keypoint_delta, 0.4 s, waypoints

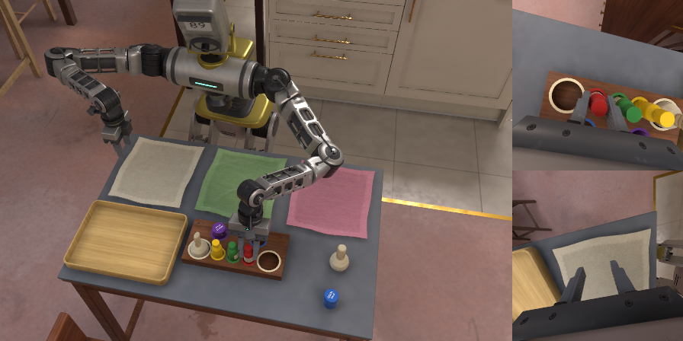R -469 1184 1077, 0 100 0, 22 0 98, 46. L -57 1237 703, -7 94 -34, -98 0 22, 29. Base. Camera 1300, -2 77 63, 100 3 0

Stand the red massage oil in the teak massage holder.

R500500500 L500500500485500503514500497
